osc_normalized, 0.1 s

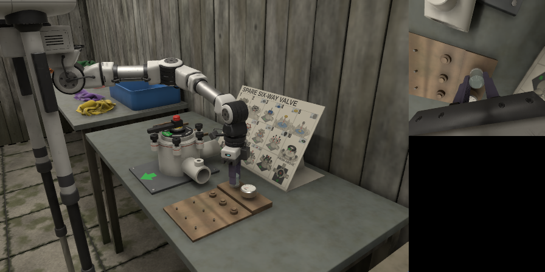R 532 -534 812, 0 0 -100, 92 38 0, 28. Base. Camera -109 -1154 1310, 60 71 -37, 76 -65 -3

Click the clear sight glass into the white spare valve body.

[-0.002, 0.061, 0.118, 0.001, 0.001, -0.015, 0.66, 0.000, 0.000, 0.000]
